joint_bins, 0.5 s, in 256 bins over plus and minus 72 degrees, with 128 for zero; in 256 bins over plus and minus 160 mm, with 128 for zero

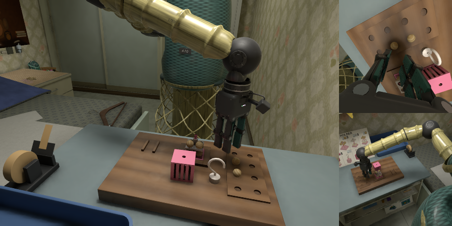R joints 104 0 68 85 -73 -69 26, 693 254 107, 0 0 -100, 81 -59 0, 32. Torso joints 620. Camera 1222 244 417, -87 -27 -41, -30 95 2

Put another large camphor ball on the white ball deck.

127 124 126 126 128 130 136 72 128
